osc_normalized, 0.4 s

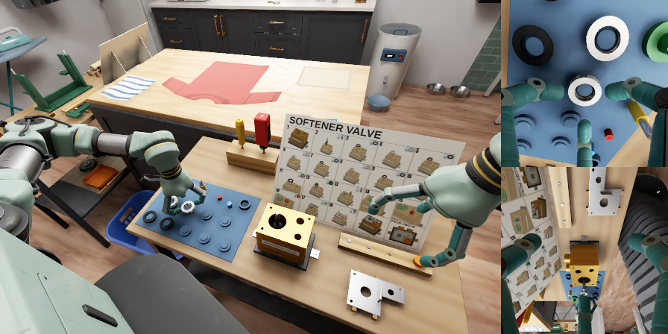R 515 -175 243, -8 26 -96, -97 20 14, 110, tips 0 -63 147, 55 31 147, -55 31 147. L 352 355 37, 0 0 -100, 39 92 0, 51, tips 0 33 135, 29 -17 135, -29 -17 135. Base. Camera 178 -125 651, 49 49 -72, 64 -76 -8

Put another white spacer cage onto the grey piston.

[0.000, 0.000, 0.000, 0.000, 0.000, 0.000, -0.54, 0.000, 0.000, 0.000, 0.000, 0.000, 0.000, 0.000, 0.000, 0.000, -0.007, -0.007, -0.155, 0.000, 0.000, 0.000, 0.28, 0.000, 0.000, 0.000, 0.000, 0.000, 0.000, 0.000, 0.000, 0.000, 0.000, 0.000, 0.000]
